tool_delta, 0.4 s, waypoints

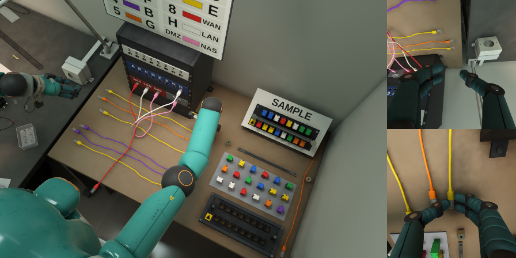R 90 1154 519, 0 100 -1, 45 1 89, 7, tips 0 -10 141, 12 13 145, -12 14 144. L -404 974 631, 38 78 50, -79 -1 61, 31, tips 0 24 145, 12 -23 146, -12 -23 146. Base. Camera 1171, 3 90 43, 100 -3 0

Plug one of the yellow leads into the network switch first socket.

R500499504500500500520t500486506i500508503m500504502 L500500501500500500499t500500500i500501500m500500500 B499500500
